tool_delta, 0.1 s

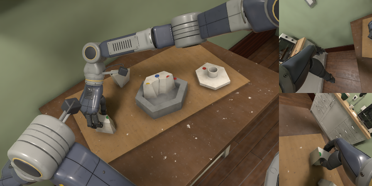R -234 688 542, 0 100 0, -34 0 -94, 29, tips 15 23 124, 23 67 125, 7 68 125, -10 40 62, -21 39 56. L -275 490 237, 0 100 0, 94 0 -33, 96, tips 15 12 123, 21 -106 124, 4 -106 125, -13 -107 122, -28 -104 102. Base. Camera 755, -10 72 69, 99 14 0

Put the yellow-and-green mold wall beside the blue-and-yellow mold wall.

R500500500500500500485t501514497i499493498m499493497r500500497l500500498 L500500500500500500500 B500500500
